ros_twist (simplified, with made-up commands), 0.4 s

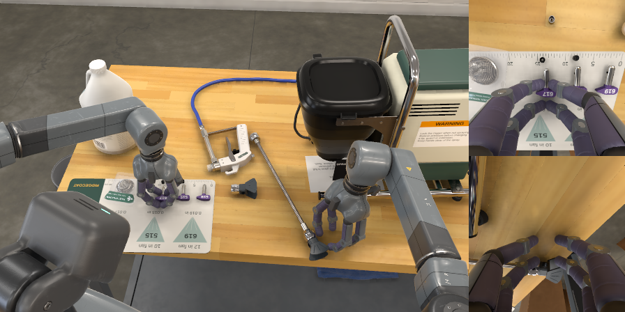R 663 -204 23, -17 12 -98, -59 -81 0, 28, tips 22 -24 176, 22 24 176, -22 23 176, -22 -23 176. L 604 265 19, 0 0 -100, 35 -94 0, 4, tips 22 11 175, 22 -13 175, -22 -9 175, -22 6 175. Camera -63 -275 1090, 61 29 -74, 40 -91 -2

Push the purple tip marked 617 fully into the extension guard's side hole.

right_twist: {linear: {x: 0.000, y: 0.000, z: 0.000}, angular: {x: 0.00, y: 0.00, z: 0.00}}
right_gripper: {position: 0.028}
right_thumb: {thumb_x: 0.000, thumb_y: 0.000, thumb_z: 0.000}
right_index: {index_x: 0.000, index_y: 0.000, index_z: 0.000}
right_middle: {middle_x: 0.000, middle_y: 0.000, middle_z: 0.000}
right_ring: {ring_x: 0.000, ring_y: 0.000, ring_z: 0.000}
left_twist: {linear: {x: -0.001, y: 0.000, z: 0.016}, angular: {x: 0.00, y: 0.00, z: 0.00}}
left_gripper: {position: 0.000}
left_thumb: {thumb_x: 0.000, thumb_y: 0.000, thumb_z: 0.000}
left_index: {index_x: 0.000, index_y: 0.000, index_z: 0.000}
left_middle: {middle_x: 0.000, middle_y: 0.000, middle_z: 0.000}
left_ring: {ring_x: 0.000, ring_y: 0.000, ring_z: 0.000}
